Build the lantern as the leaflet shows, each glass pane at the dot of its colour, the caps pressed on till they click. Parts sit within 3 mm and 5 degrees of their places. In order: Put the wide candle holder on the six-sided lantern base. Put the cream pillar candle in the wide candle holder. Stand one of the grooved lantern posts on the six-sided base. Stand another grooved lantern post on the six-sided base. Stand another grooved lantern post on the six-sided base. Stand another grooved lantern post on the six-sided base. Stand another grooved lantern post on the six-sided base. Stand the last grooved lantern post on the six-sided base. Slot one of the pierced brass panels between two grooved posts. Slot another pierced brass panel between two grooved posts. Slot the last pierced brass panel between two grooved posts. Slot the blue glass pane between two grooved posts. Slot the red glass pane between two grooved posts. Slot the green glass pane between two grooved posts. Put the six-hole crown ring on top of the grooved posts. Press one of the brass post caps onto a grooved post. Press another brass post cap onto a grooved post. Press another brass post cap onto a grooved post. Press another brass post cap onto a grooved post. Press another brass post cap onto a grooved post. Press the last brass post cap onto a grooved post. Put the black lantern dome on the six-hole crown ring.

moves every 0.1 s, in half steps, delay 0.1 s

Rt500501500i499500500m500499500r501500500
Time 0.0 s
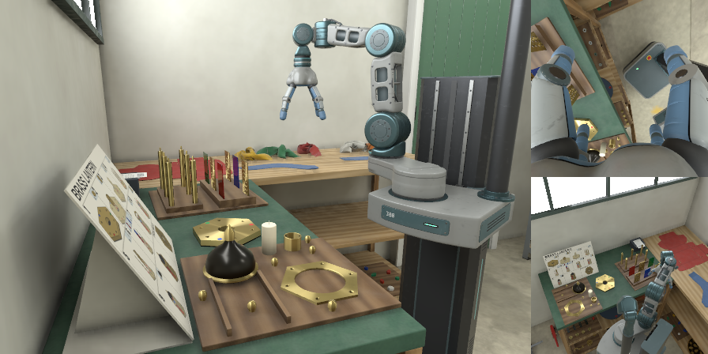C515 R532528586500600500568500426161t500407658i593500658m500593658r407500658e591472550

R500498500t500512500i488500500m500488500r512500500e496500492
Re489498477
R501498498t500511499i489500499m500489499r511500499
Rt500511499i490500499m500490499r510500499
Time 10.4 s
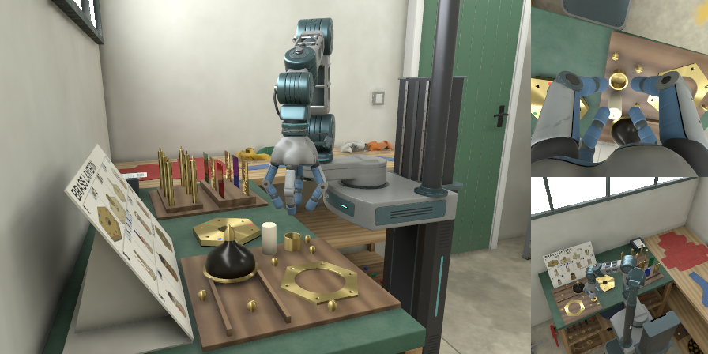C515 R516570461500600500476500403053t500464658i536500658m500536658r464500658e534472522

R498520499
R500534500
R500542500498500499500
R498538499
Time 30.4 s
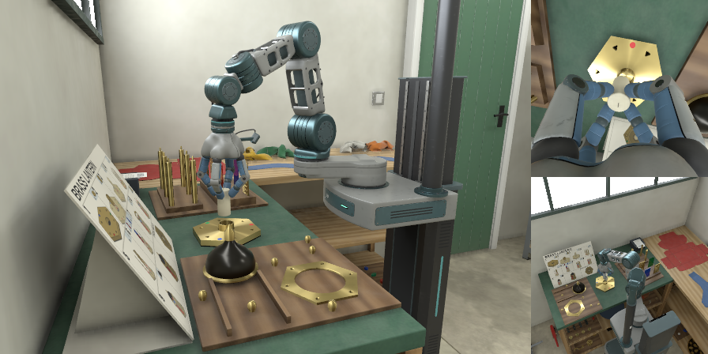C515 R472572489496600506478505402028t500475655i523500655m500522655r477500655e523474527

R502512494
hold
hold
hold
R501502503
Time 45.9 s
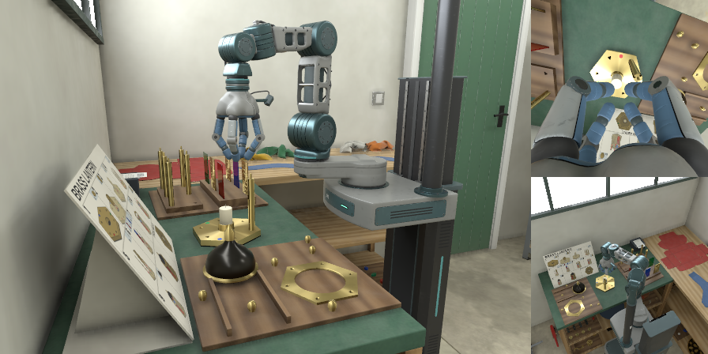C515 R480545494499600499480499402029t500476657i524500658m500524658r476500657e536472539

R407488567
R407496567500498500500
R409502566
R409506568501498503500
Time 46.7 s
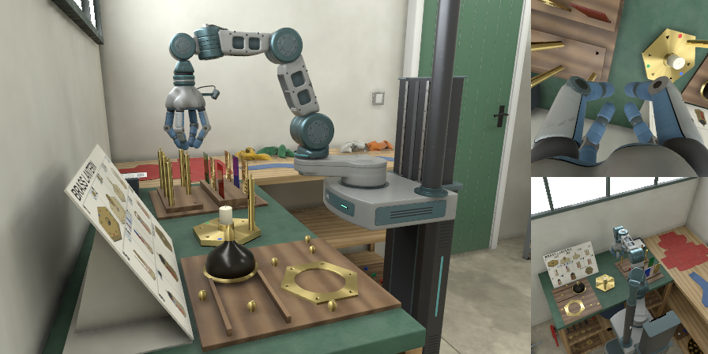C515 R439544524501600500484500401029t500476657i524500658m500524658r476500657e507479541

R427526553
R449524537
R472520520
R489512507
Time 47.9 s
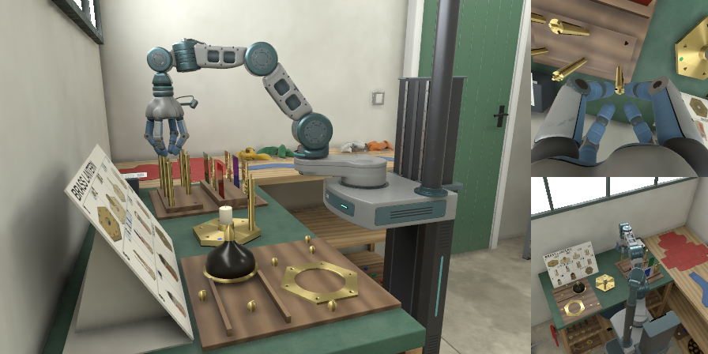C515 R425551534500600500484500401029t500476657i524500658m500524658r476500657e496485543

R501554498
R500560500
R500556500
R500542500
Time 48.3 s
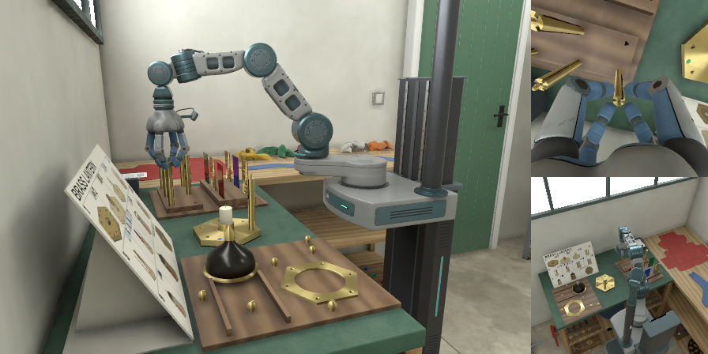C515 R425561534500600500484500401029t500476657i524500658m500524658r476500657e495486543

R502526501t500506500i494500500m500495500r506500500
R500514500t500510500i490500500r510500500
R500506500t500505500i495500500m500495500r505500500
Rt500503500i494500500m500495500r505500500
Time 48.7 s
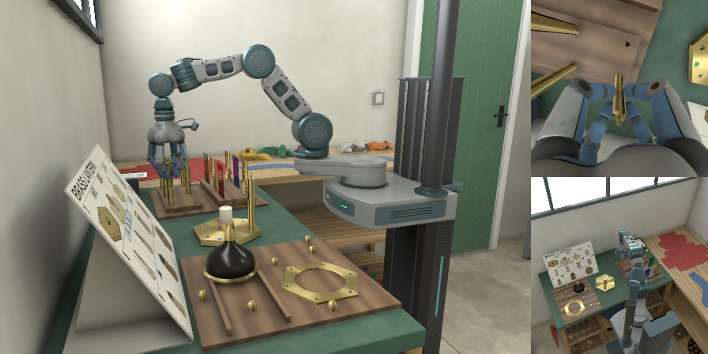C515 R425568534500600500484500401020t500481658i519500658m500520658r481500658e494487543

Rt500498500i499500500m500495500r501500500
Rt500504498i493500497m500494497r507500497
Rt500512494i483500490m500485491r517500490
R500498500t500518490i474500484m500477485r526500484
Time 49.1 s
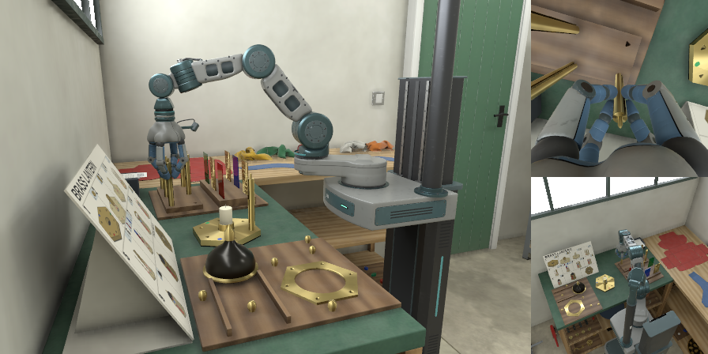C515 R425568534500600500484500401015t500483657i516500658m500517658r483500658e494487543

R500486500m500476485
R500474500t500517491i474500484m500476485r526500484
R503470499t500517491i473500483m500475484r527500483
R506468494502502501500t500517490i473500482m500474483r528500482
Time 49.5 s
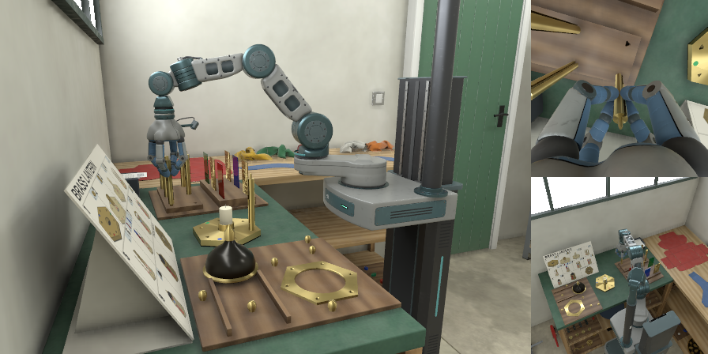C515 R425566534500600500484500401012t500485656i515500657m500516657r485500657e495486543

R518464479502508501500
R533460461500512500500m500475484r527499483
R549456443500518500500
R559450434500526500500
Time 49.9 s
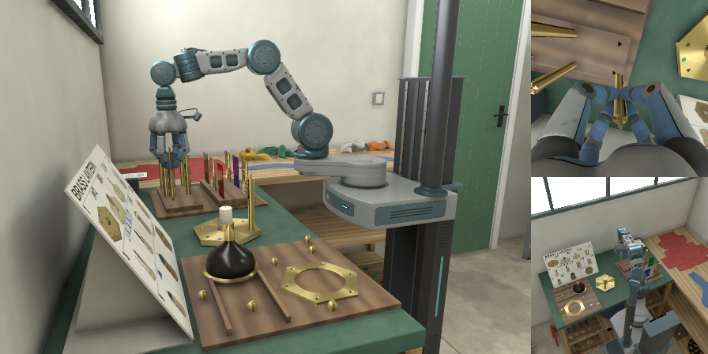C515 R429559530500600500479500402012t500485656i515500657m500516657r485500657e499483541

R565450427500532500500i473499482m500474483r528499482
R566456426501534498500
R564462425499536497500
R563466427499536497500
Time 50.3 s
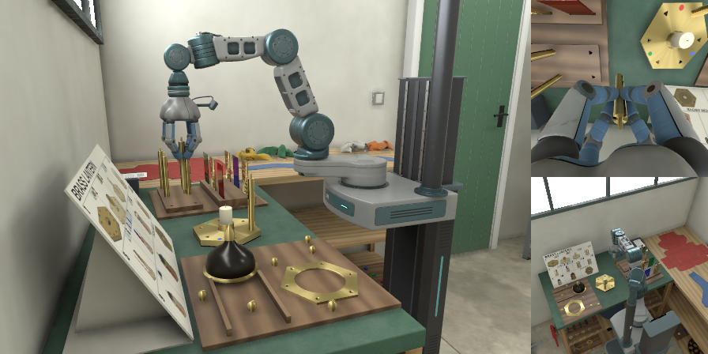C515 R443548513499600501455500410012t500485656i515500657m500516657r485500657e513476534

R565472427501536498500e540488482
R565478427501538498500
R563486427500538500500
R564494425500536500500
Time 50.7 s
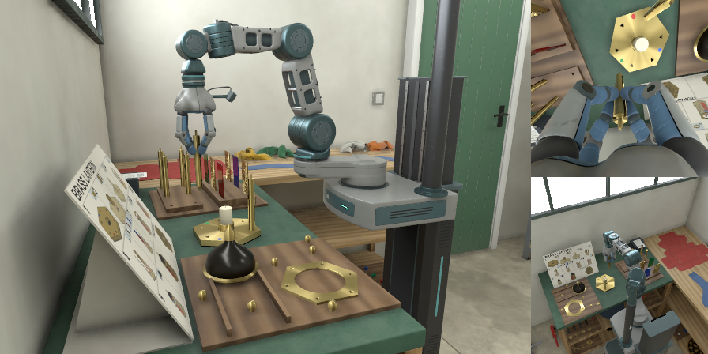C515 R455543499500600501435500424012t500485656i515500657m500516657r485500657e520474531

R569510424498536499500
R568526426499536497500
R562546432499534497500
R554560441500530500500
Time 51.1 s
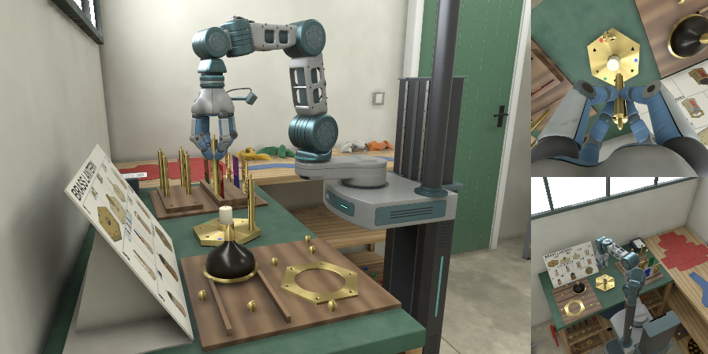C515 R471546481500600500416500446012t500485656i515500657m500516657r485500657e528472524

R542570457500524500500i472499482r528499481
R529568472498518499500i472499482r528499481
R513554486498512499500i472499482r528499481
R504534495i472499482r528499482
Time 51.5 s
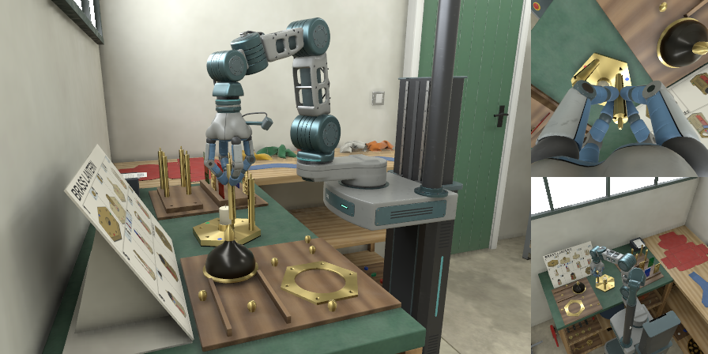C515 R479561473500600500408500461012t500485656i515500657m500516657r485500657e528473519

R500516500500502500500i472499482r528499482
R499504502i472499481r528499481
Ri472499481r528499481
Ri472498481r528498481
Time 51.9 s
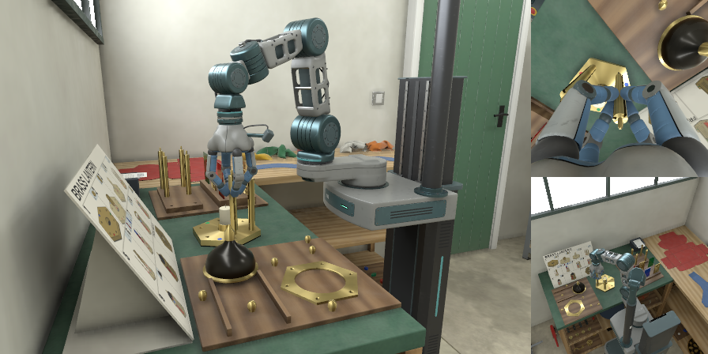C515 R479565473500600500407500463012t500485656i515500657m500516657r485500657e528473519

Ri472498482r528498482
R501502503497502501500i472498482r528498482
R501508504497502503500i472498482r528498482
R501510504i472498481r528498481
R502510501i472498482r528498482
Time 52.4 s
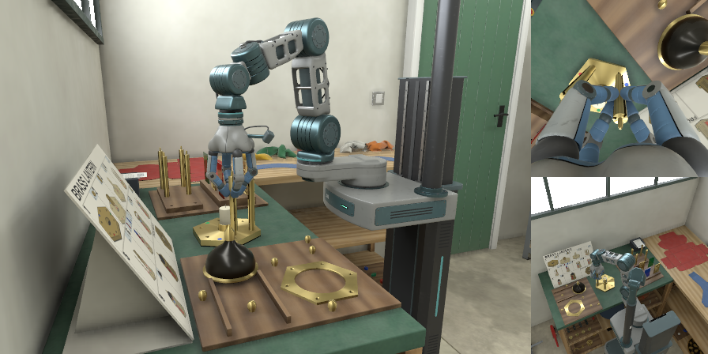C515 R479565473499600499407499464012t500485656i515500657m500516657r485500657e528473520

R502510501i472498482r528498482
R500510500i472498482r528498482
R500508500500502500500i472498481r528498481
R500510500i472498481r528498481
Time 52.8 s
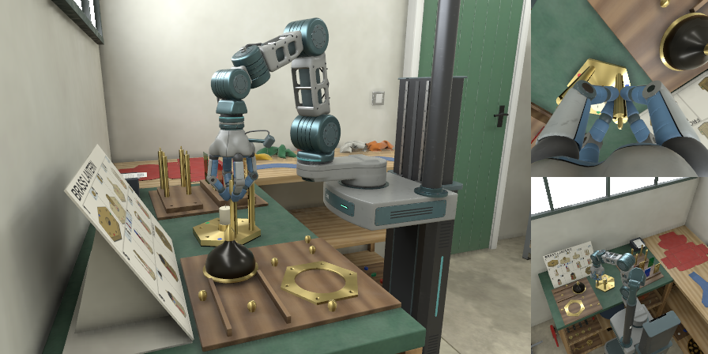C515 R479568473499600499407499464012t500485656i515500657m500516657r485500657e527473519

R500510500i472498481r528498481
R500510500i472498481r528498481
R500510500i472498481r528498481
R502510501i472498481m499473483r528498481
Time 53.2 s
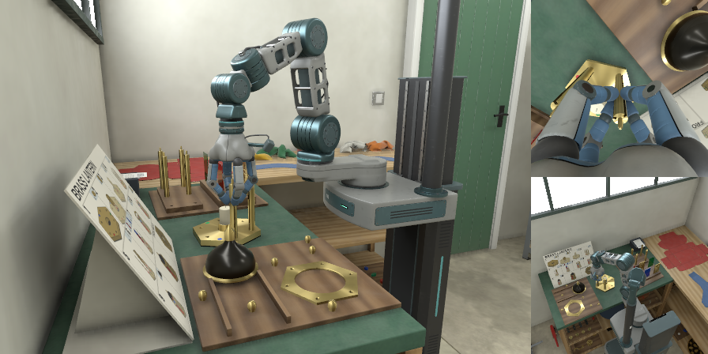C515 R479570473499600499407499464012t500485656i515500657m500516657r485500657e527473518

R500498500i471498481m499473482r529498481
R500498500t500518490i471498480r529498480
Ri471498480r529498480
Ri471498480r529498480
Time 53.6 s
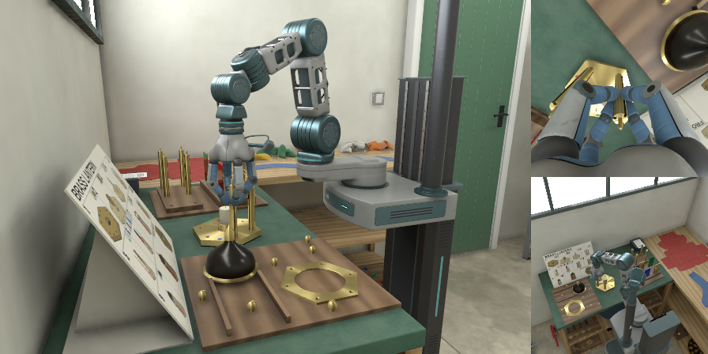C515 R479570473499600499407499464012t500485656i515500657m500516657r485500657e527473518

Ri471498480r529498480
Ri471498480r529498480
Rt500517491i472498482m499474483r528498482
R500500500t500508496i486499492m500487493r514499492
Rt500499500i501500500m500501500r499500500
Rt500498500i502500500m500502500r498500500
Rt500497500i503500500m500503500r497500500
hold
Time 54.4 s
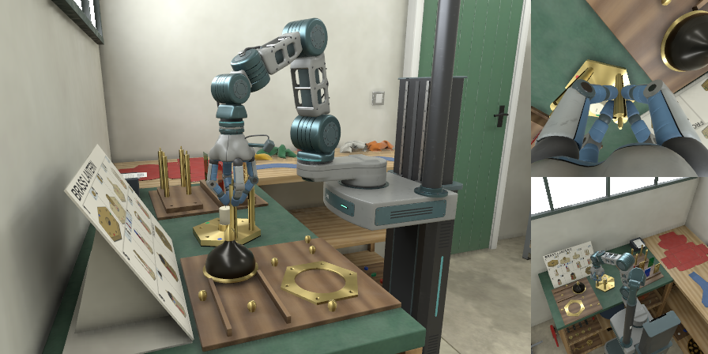C515 R479570473499600499407499464017t500483657i518500657m500519657r482500657e527473518

hold
Rt500499500i502500500r498500500
Rt500498500i502500500m500501500
R499494502t500496500i504500500m500503500r496500500
R501482503
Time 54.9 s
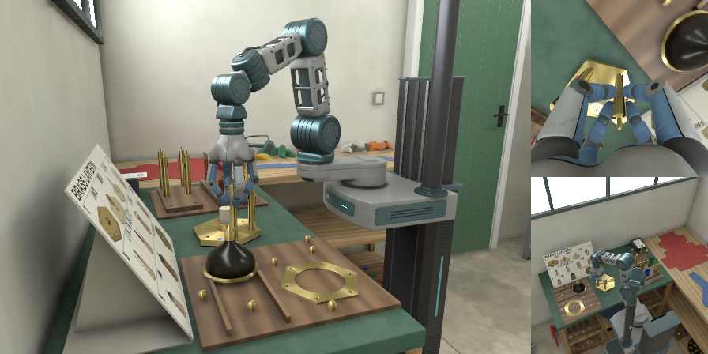C515 R479570473499600499407499464021t500480657i520500657m500520657r480500657e527473518

R500464500t500497500i503500500m500503500
R500446500t500498501
R500436500t500499501
R499436504
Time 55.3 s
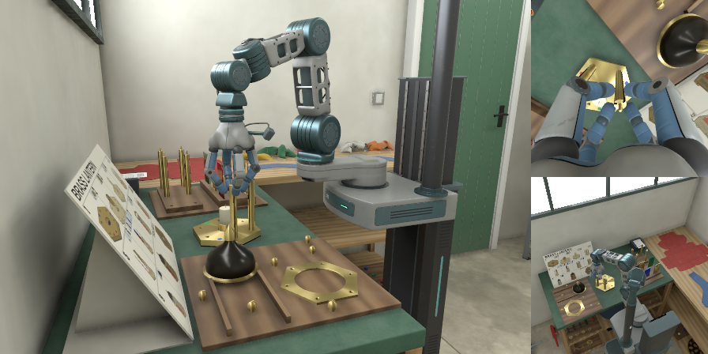C515 R479562473499600499407498464028t500476657i523500657m500523657r477500657e529473520

R493440514500502500500
R484444528500504500500
R474450550501508498500
R464456568501512498500
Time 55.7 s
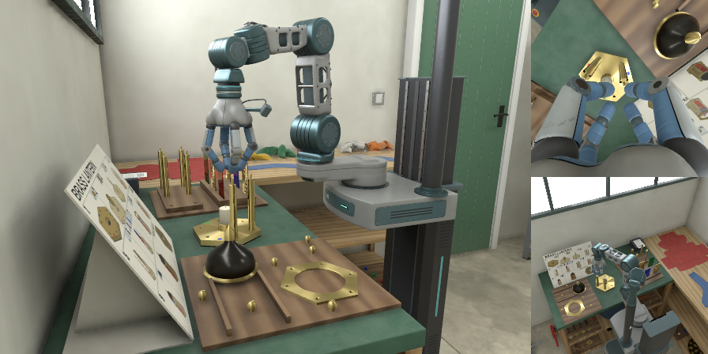C515 R477549477498600498406498466028t500476658i524500657m500524657r477500657e532472524

R457466582500514500500
R454474590500516500500
R453482594503516499500
R453488594503516499500
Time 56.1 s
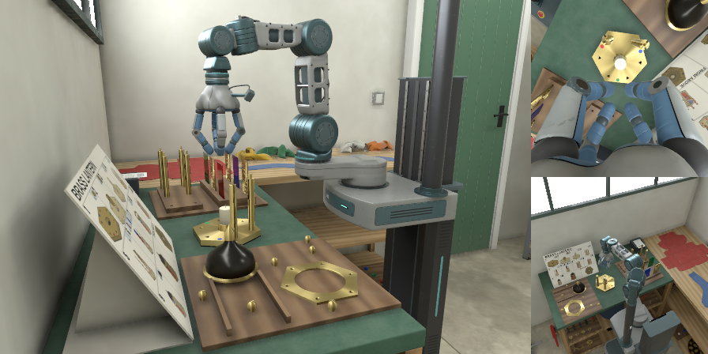C515 R468542495499600499403499477028t500476658i524500657m500524657r477500657e532472531

R453492594500518500500
R452496596500518500500
R452500596502518501500
R451504593502518501500
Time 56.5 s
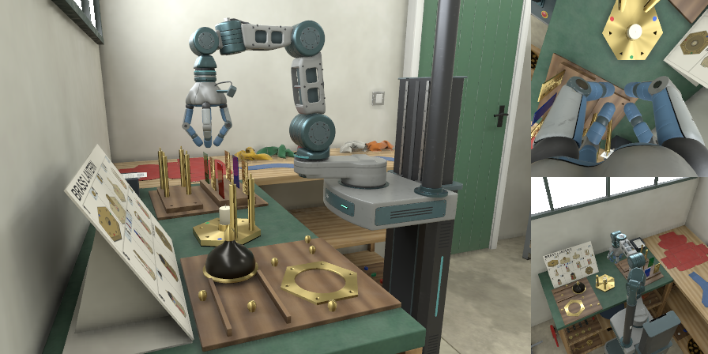C515 R457541518500600499400500491028t500476658i524500657m500524657r477500657e527472537

R453504594500516500500
R452506596500516500500
R453510594500514500500
R453514592502514501500
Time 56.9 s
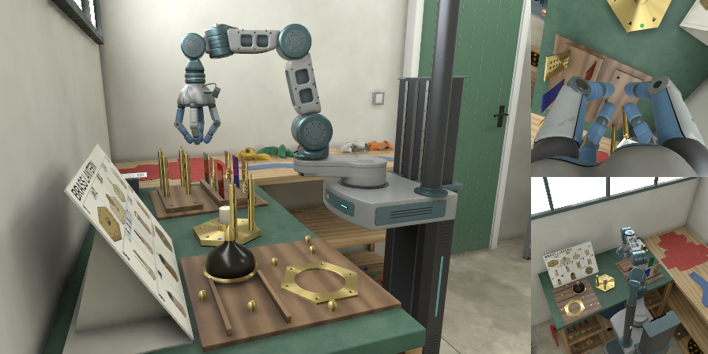C515 R448542536500600499400500501028t500476658i524500657m500524657r477500657e521473542

R453516592502512501500
R453520594502510501500
R457522589500508500500
R460524579499508502500
